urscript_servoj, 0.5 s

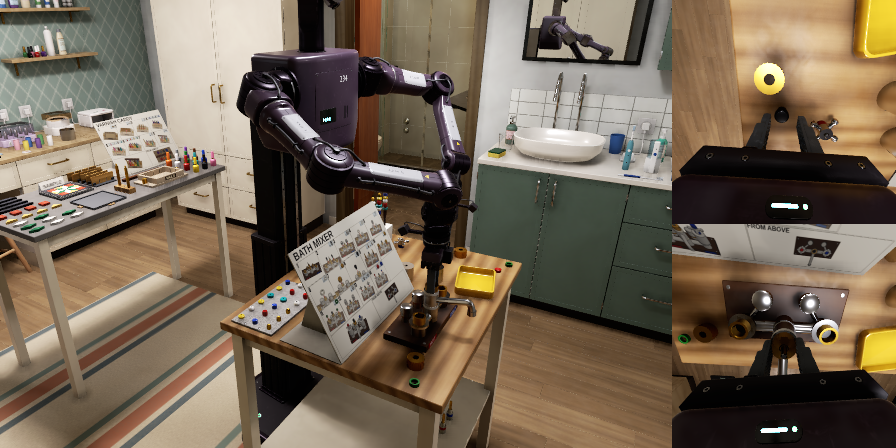R joints 64 13 -86 66 -76 -22 122, 500 -40 125, 0 0 -100, -29 96 0, 32. L joints 67 69 -118 100 -41 -16 -57, 328 361 50, 0 0 -100, 12 -99 0, 37. Torso joints 921. Base. Camera 1047 -1119 814, -58 71 -40, 78 63 -1
servoj([1.1208, 0.2291, -1.5082, 1.1442, -1.3337, -0.3803, 2.1297]) # right
rq_move(181) # right
servoj([1.1624, 1.2013, -2.0565, 1.7519, -0.7237, -0.2818, -0.9906]) # left
rq_move(169) # left
set_torso([0.921])
set_base([0.000, 0.000, 0.0000])

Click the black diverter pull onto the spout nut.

servoj([1.2007, 0.2232, -1.6546, 1.1673, -1.2729, -0.2713, 1.4613]) # right
rq_move(149) # right
servoj([1.1605, 1.1992, -2.0571, 1.7467, -0.7209, -0.2791, -0.9925]) # left
set_torso([0.922])
set_base([0.000, 0.000, 0.0001])
